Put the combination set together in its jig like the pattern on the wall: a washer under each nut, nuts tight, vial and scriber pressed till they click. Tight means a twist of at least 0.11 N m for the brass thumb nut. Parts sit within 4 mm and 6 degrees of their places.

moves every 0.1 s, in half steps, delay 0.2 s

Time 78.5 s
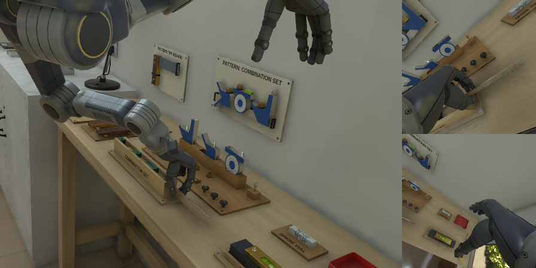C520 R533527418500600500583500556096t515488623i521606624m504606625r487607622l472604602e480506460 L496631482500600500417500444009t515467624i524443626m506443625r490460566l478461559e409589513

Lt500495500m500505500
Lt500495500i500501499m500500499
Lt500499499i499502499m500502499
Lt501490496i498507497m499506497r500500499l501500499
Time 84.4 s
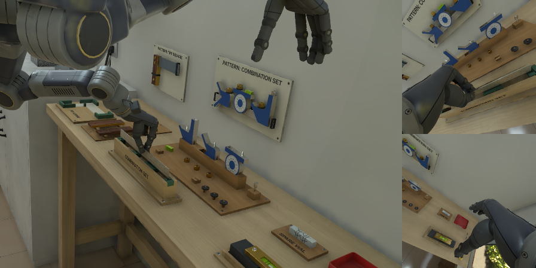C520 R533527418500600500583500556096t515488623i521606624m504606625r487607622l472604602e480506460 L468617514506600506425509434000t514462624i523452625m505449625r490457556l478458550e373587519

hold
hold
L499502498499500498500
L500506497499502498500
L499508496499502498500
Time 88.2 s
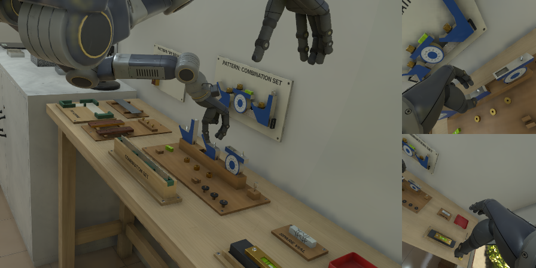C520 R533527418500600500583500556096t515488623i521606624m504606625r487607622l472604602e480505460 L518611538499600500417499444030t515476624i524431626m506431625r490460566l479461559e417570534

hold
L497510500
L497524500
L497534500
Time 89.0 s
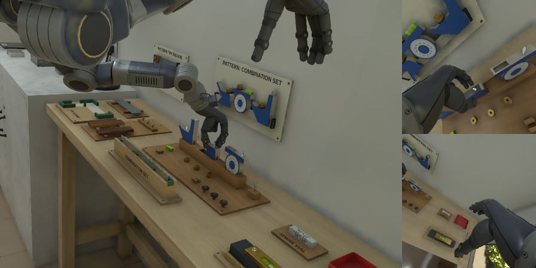C520 R533527418500600500583500556096t515488623i521606624m504606625r487607622l472604602e480505460 L517619539500600500417500444030t515476624i524431626m506431625r490460566l479461559e417572532

L499504498
L499498498499500498500
hold
Lt500496500i500505500m500504500
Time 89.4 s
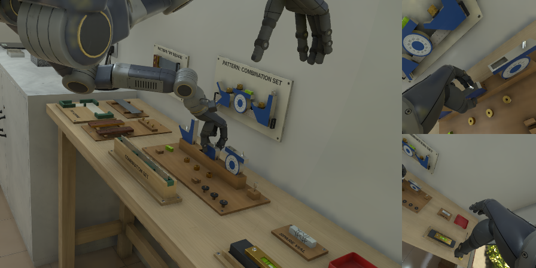C520 R533527418500600500583500556096t515488623i521606624m504606625r487607622l472604602e480505460 L517622539500600500417500444030t515476624i524431626m506431625r490460566l479461559e416573531

Lt500488500i500512500m500512500
Lt500495500i500505500m500504500
Lt501492498i499505498m500504498r500500499l500500499
Lt502485495i498508497m499506497r500500497l500500498
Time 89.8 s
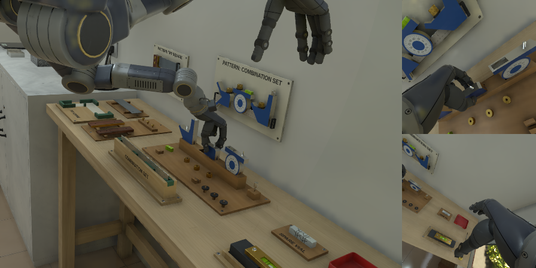C520 R533527418500600500583500556096t515488623i521606624m504606625r487607622l472604602e480505460 L517621539500600500417500444016t515469624i524438626m506438626r490460566l479461559e416573531

Lt503476491i498512496m499511495l501500497
L499496498i498512496r500500497
L499484498i498513496m500511496r500500497l501499497
L499468498t502478492r500500497
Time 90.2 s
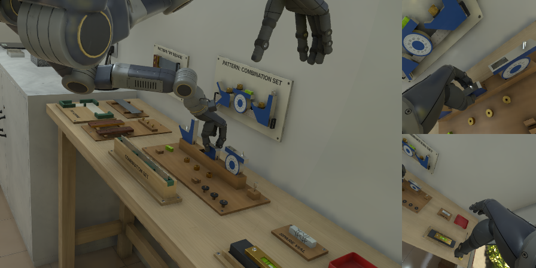C520 R533527418500600500583500556096t515488623i521606624m504606625r487607622l472604602e480505460 L517622539500600500417500444013t515467624i524439625m506439624r490460563l479461557e416573531

L499450498r500500497l500500498e508480516
L492440499t502477491r500500497l500500498
L466444497
L437458493
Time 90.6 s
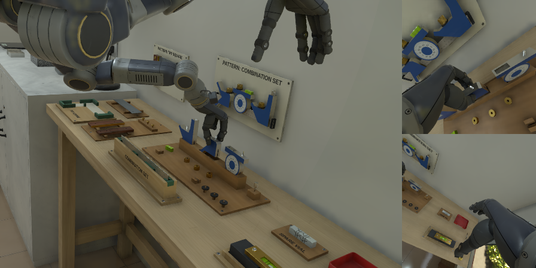C520 R533527418500600500583500556096t515488623i521606624m504606625r487607622l472604602e480506460 L517614539500600500417500444012t515467624i523439625m507439625r490460560l479460554e417572533

L414470490m499511495r500499498l500499499
L404478491e425524500
L399482490e421524495
L399486490i498512495r499499499l500499499e419526487
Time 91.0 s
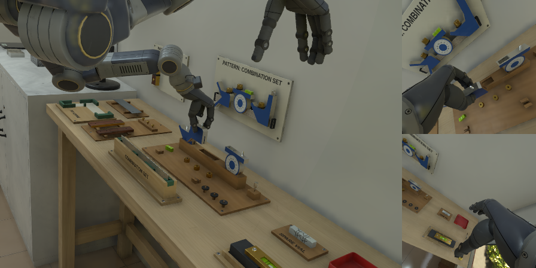C520 R533527418500600500583500556096t515488623i521606624m504606625r487607622l472604602e480505460 L503606538501600500417501444012t515467624i523439625m507439625r490459557l479460552e407574535

L400490489e417528475
L400494489e417528465
L399498488r500498499e415528456
L399502488e414524446
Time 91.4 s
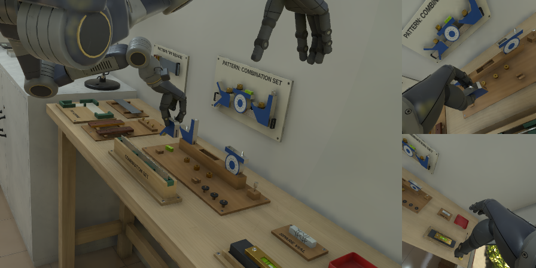C520 R533527418500600500583500556096t515488623i521606624m504606625r487607622l472604602e480505460 L482603536501600500417501444012t515467624i523439625m506439625r490458556l478459551e389580532

L403502489e417518444
L414504490e426510445
L441510492
L469514494
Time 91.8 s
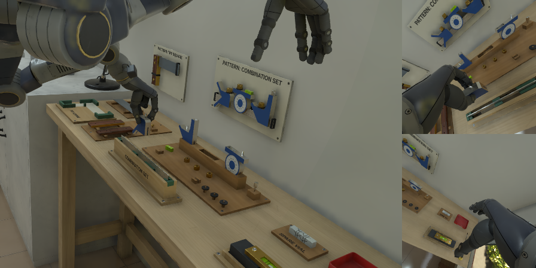C520 R532527418500600500583500556096t515488623i521606624m504606625r487607622l472604602e480506460 L461603534501600500417501444012t515467624i523439625m506439625r490457556l478458551e369585520

L487510497
L496504498
hold
hold
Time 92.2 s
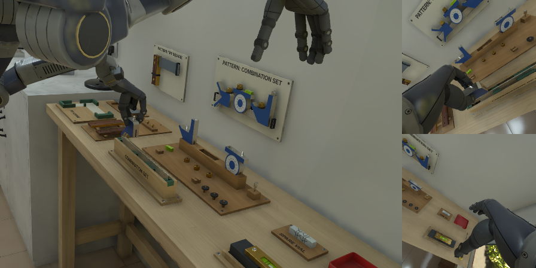C520 R533527418500600500583500556096t515488623i521606624m504606625r487607622l472604602e480506460 L455606534500600500417500444012t515467624i523439625m506439625r490457556l478458551e361586513

hold
hold
hold
L499498496t502478491i499511496m499511494
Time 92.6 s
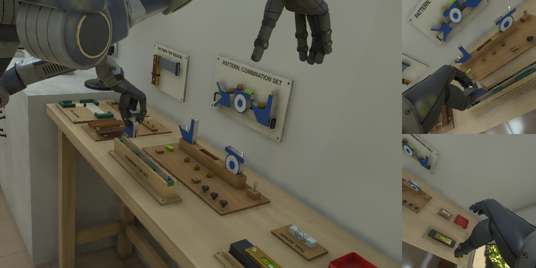C520 R533527418500600500583500556096t515488623i521606624m504606625r487607622l472604602e480506460 L455606534500600500417500444012t515467624i523439625m506439625r490457556l478458551e361586513

hold
hold
hold
L497500497
L497504497503498500500
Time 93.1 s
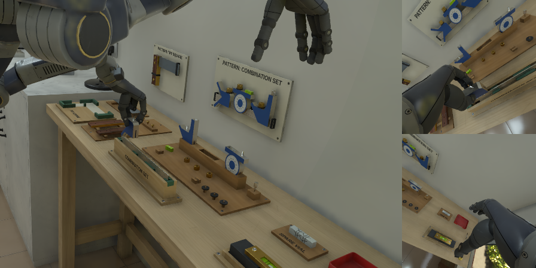C520 R533527418500600500583500556096t515488623i521606624m504606625r487607622l472604602e480506460 L455606533500600500417500444012t515467624i524440625m506439624r490457556l478458551e361586513

L499508496504498499500
L501508494503498497500
L499508496
L497510497
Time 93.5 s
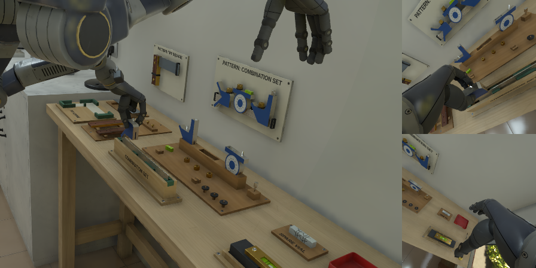C520 R533527418500600500583500556096t515488623i521606624m504606625r487607622l472604602e480506460 L455608533501600501418501443012t515467624i524440625m506439624r490457556l478458551e360586512

L499510498
L499510498
L500510497
L500508497
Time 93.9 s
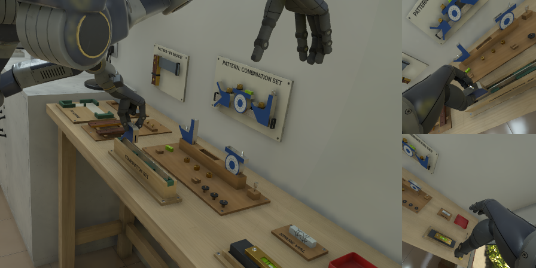C520 R533527418500600500583500556096t515488623i521606624m504606625r487607622l472604602e480506460 L455610533501600502418502442012t515467624i524440625m506439624r490457556l478458551e359586510

L497508497e495496504
L497510497e494492508
L497510500e494492508
L497508500e495494507
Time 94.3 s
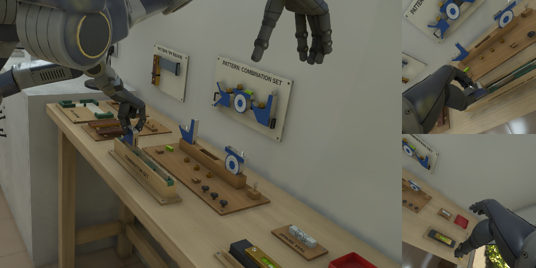C520 R533527418500600500583500556096t515488623i521606624m504606625r487607622l472604602e480506460 L455613533501600502418502443012t515467624i524440625m506439624r490457556l478458551e358586510

L497508500e497494505
L497508500e497494505
L497510500e495494507
L499510498e495494507
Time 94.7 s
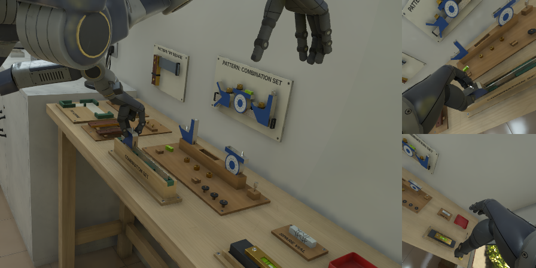C520 R533527418500600500583500556096t515488623i521606624m504606625r487607622l472604602e480506460 L454615533501600502418502443012t515467624i524440625m506439624r490457556l478458551e356584512

L499508498e498496507
L499508498e498496507
L497510497e498494507
L497506497e499496506
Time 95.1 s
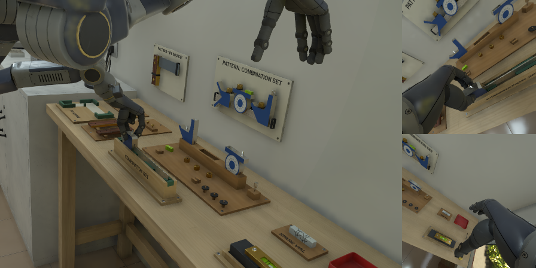C520 R533527418500600500583500556096t515488623i521606624m504606625r487607622l472604602e480506460 L454617533501600502418502443012t515467624i524440625m506439624r490457556l478458551e355583513

Le501498502
hold
hold
Lt501480493i498510497e502496509
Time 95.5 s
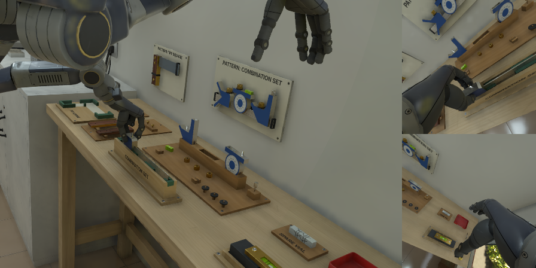C520 R533527418500600500583500556096t515488623i521606624m504606625r487607622l472604602e480506460 L454619533501600502418502443012t515467624i524439625m506439624r490457556l478458551e354582514

Lt500491498i499504499m500505498e501490517
L499496498t500501500i500499500m500499500e499488521
L499494498t500501500i500498500m500498500e501488520
Lt500502500i500497500m500497500e502492512
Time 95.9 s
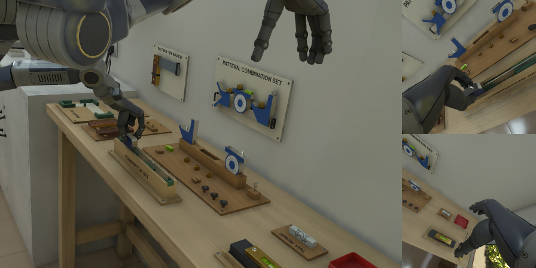C520 R533527418500600500583500556096t515488623i521606624m504606625r487607622l472604602e480506460 L454619533501600502418502443014t515468624i524439625m506439625r490457556l478458551e354581515

L499494498t500503500i500496500m500497500
L499486498t500506500i500494500m500495500r500501502l500501502
L499474498r500502506l500501503
L499460496m500497500r500501504l501503504
